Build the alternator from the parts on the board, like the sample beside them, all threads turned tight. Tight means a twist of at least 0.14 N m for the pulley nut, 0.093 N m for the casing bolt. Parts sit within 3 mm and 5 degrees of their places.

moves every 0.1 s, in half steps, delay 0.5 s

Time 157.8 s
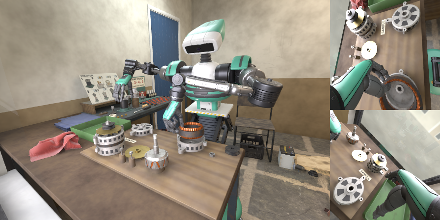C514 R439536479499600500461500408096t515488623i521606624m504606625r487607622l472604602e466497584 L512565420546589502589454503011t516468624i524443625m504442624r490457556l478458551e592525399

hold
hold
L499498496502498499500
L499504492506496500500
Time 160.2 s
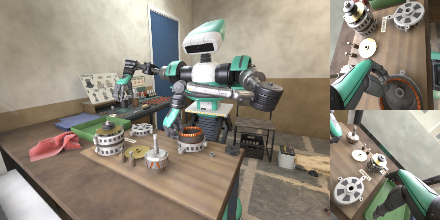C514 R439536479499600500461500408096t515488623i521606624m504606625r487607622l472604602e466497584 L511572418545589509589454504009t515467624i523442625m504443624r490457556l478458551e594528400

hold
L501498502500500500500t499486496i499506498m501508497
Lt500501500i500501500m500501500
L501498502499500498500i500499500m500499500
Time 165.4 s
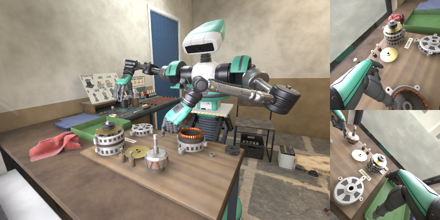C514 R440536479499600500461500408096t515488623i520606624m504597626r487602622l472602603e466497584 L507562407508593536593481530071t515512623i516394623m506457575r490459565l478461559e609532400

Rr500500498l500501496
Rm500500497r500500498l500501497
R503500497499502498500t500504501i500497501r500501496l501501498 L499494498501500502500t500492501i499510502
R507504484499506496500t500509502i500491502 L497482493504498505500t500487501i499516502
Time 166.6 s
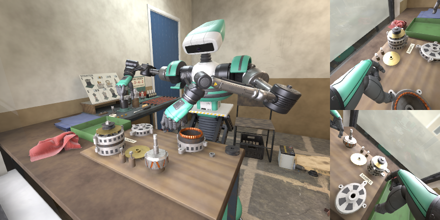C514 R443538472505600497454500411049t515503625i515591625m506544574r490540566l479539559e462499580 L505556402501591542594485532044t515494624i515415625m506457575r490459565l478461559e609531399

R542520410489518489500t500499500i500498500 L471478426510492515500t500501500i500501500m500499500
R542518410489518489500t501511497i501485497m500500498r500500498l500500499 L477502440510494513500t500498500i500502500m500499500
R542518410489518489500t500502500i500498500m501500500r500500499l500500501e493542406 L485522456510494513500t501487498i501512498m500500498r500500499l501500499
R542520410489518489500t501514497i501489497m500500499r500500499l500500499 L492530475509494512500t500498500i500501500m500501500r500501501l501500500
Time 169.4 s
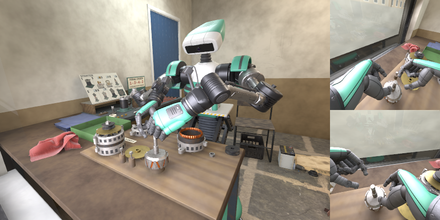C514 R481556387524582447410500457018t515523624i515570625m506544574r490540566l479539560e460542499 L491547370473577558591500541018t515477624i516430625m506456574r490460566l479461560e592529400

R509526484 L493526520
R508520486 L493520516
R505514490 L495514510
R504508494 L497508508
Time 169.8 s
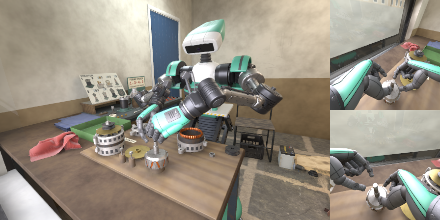C514 R483560384524582448410499457018t515523624i515570625m506544574r490540566l479539560e462543497 L489551373473577558591500541018t515477624i516430625m506456574r490460566l479461560e593531401

R503504497
hold
hold
hold
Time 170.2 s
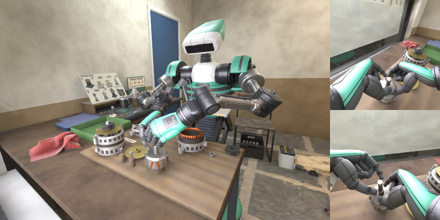C514 R485566380524582448410500457018t515523624i515570625m506544574r490540566l479539560e465545495 L488556377473577558591500542018t515477624i516430625m506456574r490460566l479461560e593535402

R499498503t500506500i500495500 Lt500495500i499504500
hold
Rt500506500i500495500 Lt500495500i500505500
Rt500505500i500495500 Lt500496500i501505500
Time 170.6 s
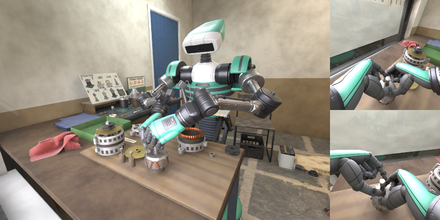C514 R485567379524582447410499457018t515523624i515570625m506544574r490540566l479539560e466546494 L487558378473577558591500541018t515477624i516430625m506456574r490460566l479461560e594536402

Rt500504500i500495500 Lt500496500i501505500
Rt500500499i500495500 Lt500496500i500505500
Rt500499500 Lt500496500i500505500
Rt501513496i502488496m500500499r500500499l500500499 Lt500496500i500505500
Rt502522493i503481492m500500497r500500497l501500497 Lt500501500i501505500
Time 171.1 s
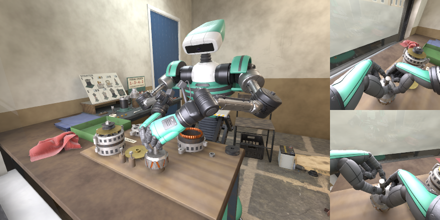C514 R485567379524582447410499457010t515529625i515565625m506543574r490540566l479539560e465546494 L487558378473577558591500541011t515471624i515435625m506456574r490460566l479461560e594536402

Rt502517495i503485494 Lt500493498i501507498r500500499l500500499
Rt502517495i503485494m500500497r500500497l501501497 Lt502479492i504519491m500500497r500500497l500500498
Rt502518494i503484494m500500497r500500497 Lt504468486i506530484l501500497
Rm500500497r500500497l500500498 Lt504467484i505532482m500500497r500500497
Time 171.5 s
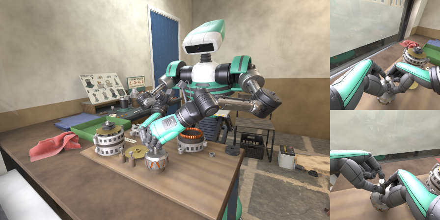C514 R485567379524582447410499457007t515530624i515561626m506543574r490540566l479539560e465546494 L487558378473577558591500541004t515467625i516441626m506456574r490460566l479461560e594536402

Rt502518494i503482493m500500497r500500497l500500498 L501498502i505532482m500500497r500500497l501499497
Rt502519494m500500497r500500497l500500498 Lt505468484m500500497r500500497
Rt502520493i503481492m500500497r500501497l500501498 Lm500500497r500500497l500500498
Rt502522492i502479491m500500497l500501498 Lm500500497r500499497l500500498
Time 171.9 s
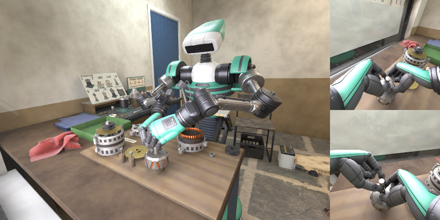C514 R485567380524582448410499457005t515532624i516560625m507544571r490540562l479540556e465546494 L487558378474577558591500542001t515465624i518443625m506456573r490460564l478461558e593535402

Rt503525490i503476489m500500497l500501498
Rt503527489i505474488m500501498r500501499 Lt506468485m500500497r500499497l500499498
Rt504527489l500501499
Rt504528488i505473487m500501499r499501499 Lm500500497r500499498l500499498
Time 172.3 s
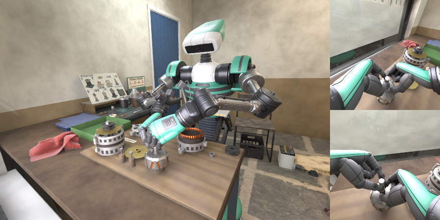C514 R485567380524582448410500457004t515533624i517560625m507544567r490540559l479540554e465546494 L487558378473577558591500541000t514464624i516443625m506456569r490460561l479460555e594536402

Rr499501499
Rt504529488i505472487r500501499
Lm500499499r499499499l500499500
Rt504530487i505471486r500501500
Rt504531486i506470485
hold
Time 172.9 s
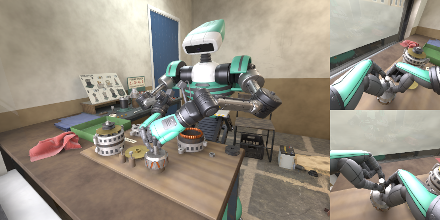C514 R485567380524582448410499457004t515533624i516560625m507545563r490542556l478542551e465546494 L487558378473577558591500541000t514464624i516443625m506456564r490458556l478459551e594536402

Rt505533485i506468484
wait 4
R503498501
hold
Lt507468485
hold
hold
R500494500e497492499
R500492500e497492497 L502496499
R500490500e497494497 L503494501
R501488502e499496498 L501492502
R503486501e499494498 L501490502
R501484502 L503488501
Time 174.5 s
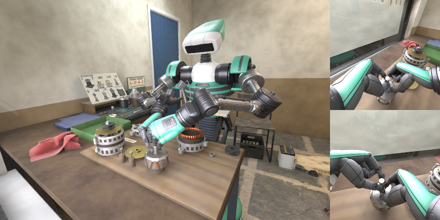C514 R485567380524582448410499457004t515534624i516560625m507545563r490543556l478542551e465546494 L487558378474577558591500541001t515464624i516443625m506455563r489457556l478458551e594536402

R501482502 L503486501
R501480502 L501484502
R501484504 L501488504
hold
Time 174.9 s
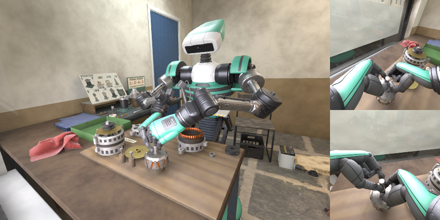C514 R485566379524582448410500457004t514534624i516560625m507545563r490543556l478542551e465545494 L487557378474577558591500541001t515465624i516443625m506455563r489457556l478458551e594535402

hold
hold
R501484504 L501488504
R501478504t508532484 L501480504
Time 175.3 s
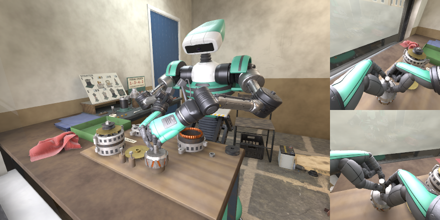C514 R485565379524582448410500457004t513534624i516560625m507545563r490543556l478542551e465544494 L487556378473577558591500542001t515465624i516443625m506455563r489457556l478458551e594535402

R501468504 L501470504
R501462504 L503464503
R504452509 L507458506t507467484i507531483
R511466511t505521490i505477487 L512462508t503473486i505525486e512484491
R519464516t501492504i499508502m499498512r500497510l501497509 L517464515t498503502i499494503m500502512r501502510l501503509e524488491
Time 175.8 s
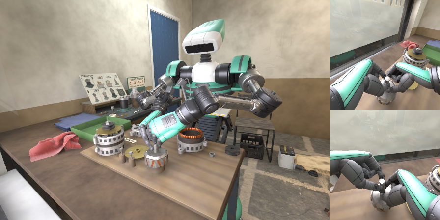C514 R485564379524582448410500457004t513534624i516560625m507545563r490543556l478542551e465544494 L487555378473577558591500542001t515465624i516443625m506455563r489457556l478458551e594535402

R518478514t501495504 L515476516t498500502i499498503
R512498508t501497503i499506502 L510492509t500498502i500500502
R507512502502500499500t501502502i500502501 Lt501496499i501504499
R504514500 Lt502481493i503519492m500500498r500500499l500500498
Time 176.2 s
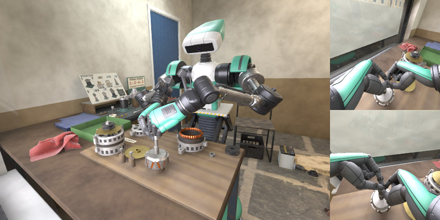C514 R485555381524581447409499458000t514544620i517552623m507545563r490543556l478542551e464542493 L488548379473577558591501541000t517459622i517450623m506455563r489457556l478458551e593532401

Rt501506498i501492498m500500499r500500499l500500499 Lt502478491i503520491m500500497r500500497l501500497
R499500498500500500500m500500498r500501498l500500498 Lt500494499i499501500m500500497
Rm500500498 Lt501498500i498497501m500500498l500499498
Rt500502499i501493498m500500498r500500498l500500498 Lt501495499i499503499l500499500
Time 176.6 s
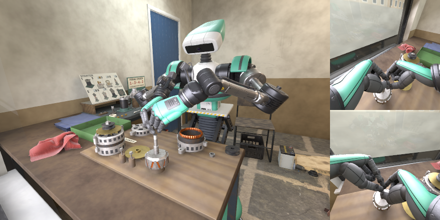C514 R487551382524581446409499458000t515540624i516561626m506543574r490540566l479539560e463540492 L490544381473577558591500542000t515460625i517447626m506457574r490459565l479461560e597531400

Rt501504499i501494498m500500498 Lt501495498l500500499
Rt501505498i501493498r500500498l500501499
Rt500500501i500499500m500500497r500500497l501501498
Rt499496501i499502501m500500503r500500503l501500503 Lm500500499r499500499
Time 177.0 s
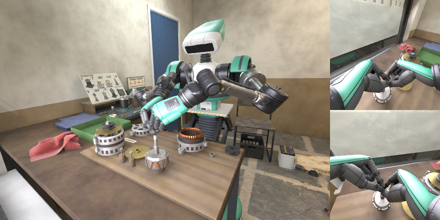C514 R487550382524581446409498458000t515545623i516557625m506543573r490540565l479539558e463540492 L490544381473577558591500542000t514459625i518448626m507457571r490459563l479461557e597531400

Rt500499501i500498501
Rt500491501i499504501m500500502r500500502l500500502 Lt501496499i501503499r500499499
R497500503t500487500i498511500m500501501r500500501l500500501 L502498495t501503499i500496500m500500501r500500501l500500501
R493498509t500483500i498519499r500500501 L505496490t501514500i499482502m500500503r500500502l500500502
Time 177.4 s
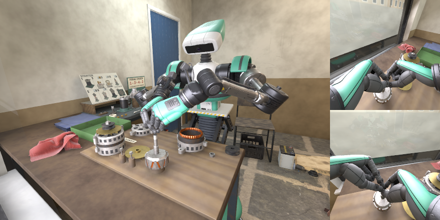C514 R487551382524581446409498458000t516545623i517556625m506543571r490540562l478540557e464540492 L490544381473577558591500541000t514459624i517448626m507457571r490459563l479460556e597531400

R491496514i499518499m500500501 L507496484t501518499i499481500m500500504l501501503
R489498515502500499500i500507500 L506498483t500515500i498482499r500500502
R487508511i500499501 L503504480t500507500i499492498r500500502l500500502
R488518507 L500510478i499496499r500500502
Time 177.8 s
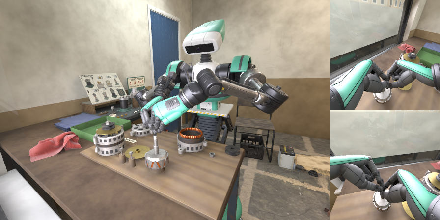C514 R487551382524581446409498458000t515538625i516556625m506543573r490540565l479539559e464540492 L490544381473577558591500541000t514460625i517449626m507457570r490459562l479461556e597531400

R490526502i500497500 L497516482
R492526501 L496518484
R494524500 L497518486t500499500
R496520500 L497514488
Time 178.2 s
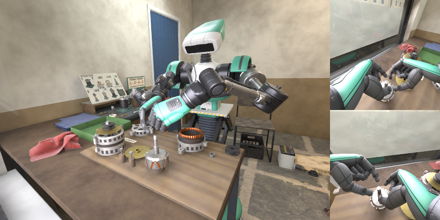C514 R485551385524581447409499458020t515524625i515574625m506543574r490540566l479539560e462541494 L491544378473577558591500541019t514477624i516431626m507457574r490460565l479461559e597530400

R497516499502500499500 L497510493i500501500
R497510499 L498506494
L499504496
hold
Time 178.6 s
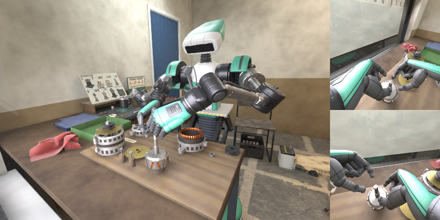C514 R483556385524581447409499458019t515523625i515571625m506543574r490540566l479539560e462543497 L491547374474577558591500541020t515478624i515429625m507457574r490459566l478461560e594530400

hold
hold
hold
hold
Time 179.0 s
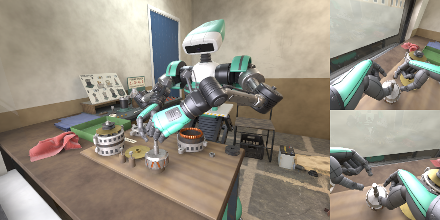C514 R483559385524582448409500458019t515523625i515571625m506543574r490540566l479539560e462544498 L490550372473577558591500541019t515477624i515429625m507457574r490459566l478461560e593530401

hold
R503506497 L498506507
R506514489 L496514512
R511524483 L494524517
R512526480e510502487 L493528520
R510526481 L493528520
R507520484498500501500 L491522516
R505516490 L494516513
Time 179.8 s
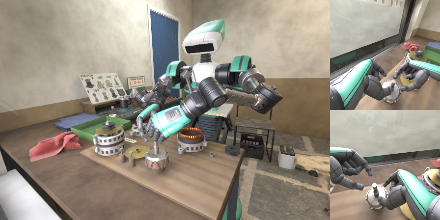C514 R483559385524582448409500458019t515523625i515571625m506543574r490540566l479539560e462544497 L490550372473577558591500541019t515477624i515429625m507457574r490459566l478461560e593531401

R504510494 L497508510
L500504504
R502500499
hold
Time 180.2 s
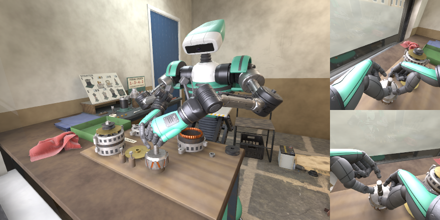C514 R485564381524582448409500458019t515523625i515571625m506543574r490540566l479539560e464545495 L488555376473577558591500542019t515477624i515429625m507457574r490459566l478461560e594534402

hold
Rt500503500i500497500 Lt500498500i499503500
Rt500505500i500495500 Lt500496500i499505500
R501500502t500505500i500495500 Lt500496500i500505500
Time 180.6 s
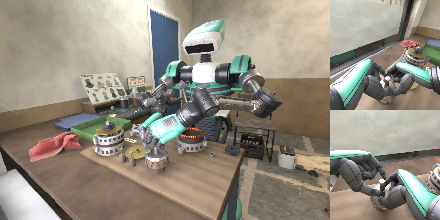C514 R485567379524581447409499458019t515523625i515571625m506543574r490540566l479539560e466546494 L488558378473577558591500541019t515477624i515429625m507457574r490459566l478461560e594535402

Rt500505500i500495500 Lt500496500i501506500
Rt500505500i500495500 Lt500496500i501506500
Rt500504500i500495500 Li500506500
Rt500505500i500494500 Lt500496500i500506500
Rt500507498i501493498 Lt500496500i501506500
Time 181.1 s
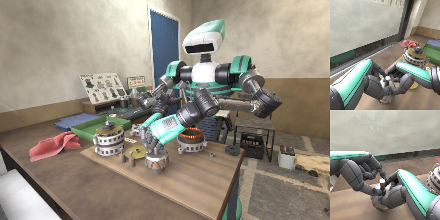C514 R486567379524581447409499458014t515527625i515567625m506543574r490540566l479539560e466546494 L488558378473577558591500541015t515474624i515433626m507457574r490459566l478461560e594536402

Rt502521492i504479491m500500498r500500497l500500498 L500500500t500496500i500501499
Rt504534484i507467483m500500497 L500500500t500496500
Rt505537481i507465480m500500497r500500497l501500497 Lt500495498i501509497
Rt505537481i507465480m500500497r500500497 Lt502481492i504524491m500500498r500500498l501500498
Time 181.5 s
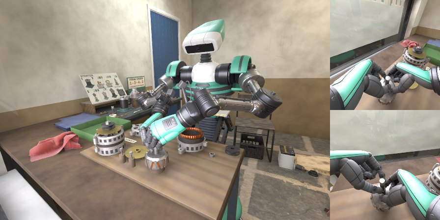C514 R486567379524581447409499458007t515531625i515563626m506543574r490540566l479539560e466546494 L488558378473577558591500541007t515470624i515440626m507457574r490459566l478461560e594536402

Rt504534484i506467483m500500497r500500497l501501497 Lt503474489i506530487m500500497r500500497
R500498500t503528488i505472487m500500497r500500497 Lt502478492i504525489m500500497r500500497l501499497
Rt504532486i506469485m500500497r500500497l500500498 Lm500500497r500500497
Rt504535483i506466482m500500497r500501497l500500498 Lt504475490i505526487m500500497r500500497l501500497
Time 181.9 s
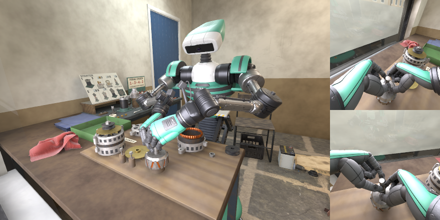C514 R485567379524581447409499458003t515533624i516560625m506544572r490540563l479539558e466546494 L488558378473577558591500541003t515467624i516441625m507457574r490459566l478461560e594535402

Rt505537481i507465480m500500497l500500498 Lt504472487i506530484m500500497r500500497l500500498
Rt504530486i506471486m500500497r500501498l500501498 Lt505468485i507533482m500500497r500500497l500500498
Rm500500497l500501498 Lt506465483i508536479m500500497r500499497l500500498
Rt504529487i506472487m500501498r499501499 Lt506465482m500500497l500499498
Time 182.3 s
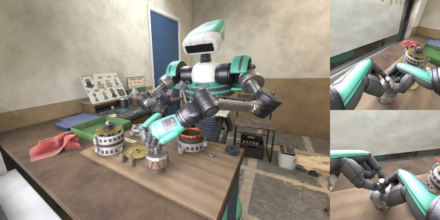C514 R485567380524581447409499458003t515534624i516560625m506544568r490540560l479540555e466546494 L487558378473577558591500542001t514466624i516444626m507457571r490459563l479460557e594535402

Rt504530487i506471486r499501499l500501499 Li508536478m500500497r500499498l500499498
Rt505534484i507468483r499501499 Lm500499498r500499498
Rt504532485i506469484r500501499
Rt505533484i507468483 Lm500499499r499499499l500499499
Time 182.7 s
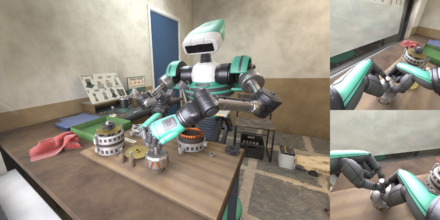C514 R485567379524581447409499458003t515534624i516560625m506544564r490541557l479541552e466546494 L487558378473577558591500542000t515465624i516444626m507456567r490460559l479460554e594535402

Rt505537481i507465480r500501500
hold
Ri507465481 Lt505469485i507533481r500499499
Lt506465482i508536478
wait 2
R500496500 L501496502
L501494502
R500494500 L500492500
R500492500 L500488500
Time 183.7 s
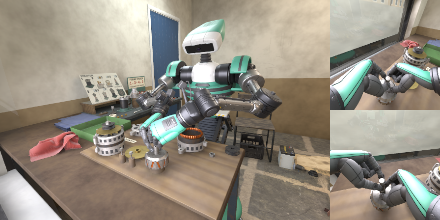C514 R485567379524581447409499458004t515534624i516560625m506545563r490543556l478542551e466546494 L487558378473577558591500542001t515465624i516444626m507455563r490457556l478458551e594535402

R500490500 L501486502
R500486500 L501484502
R503484501 L503482501
R503484501 L503482501
hold
R501490504 L501488504
L503484501
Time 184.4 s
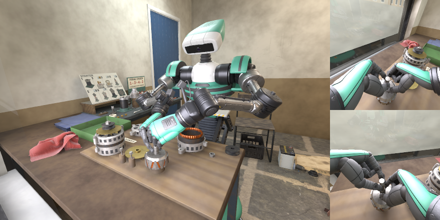C514 R485567379524582448409500458004t515534624i516560625m506545563r490543556l478542551e466546494 L487557378474577558591500542001t514465624i516444626m507455563r490457556l478458551e594535402

R501490504 L503486501
R501490504 L503486501
R501488504 L503484501
R501480504 L503478501
